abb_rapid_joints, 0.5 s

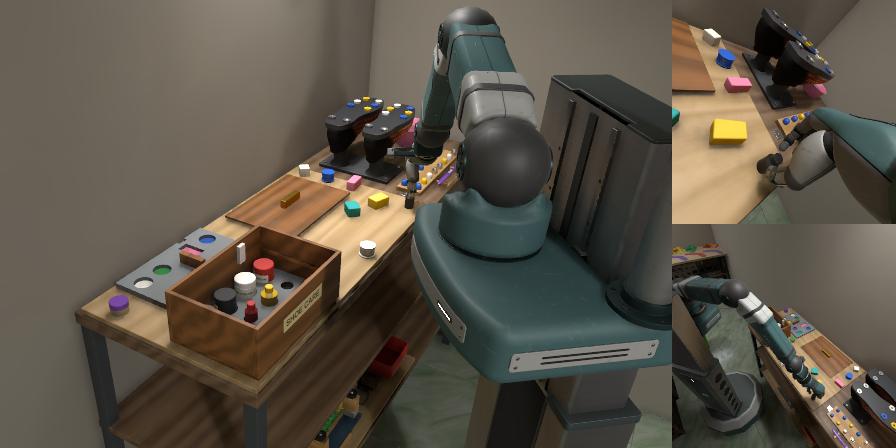R joints 102 70 73 -1 0, -65 -682 64, 0 -2 -100, -20 -98 2, 16, tips 15 25 124, 15 69 125, 6 43 73. Torso joints 770. Base. Camera 419 673 774, -18 -85 -50, -98 19 4
MoveAbsJ [101.6,70.5,72.7,-1.4,0.1], vmax, fine, tool0;
g_MoveTo 16.3;
Set_thumb [15.3,24.9,123.9];
Set_index [15.5,69.0,124.9];
Set_middle [6.0,43.4,73.4];
Set_torso [770.0];
Set_base [0.0,0.0,0.0];

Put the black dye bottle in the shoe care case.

MoveAbsJ [101.6,71.2,72.1,-1.7,0.0], vmax, fine, tool0;
g_MoveTo 16.0;
Set_thumb [15.4,24.5,124.6];
Set_index [15.4,68.7,125.3];
Set_middle [6.4,43.2,73.8];
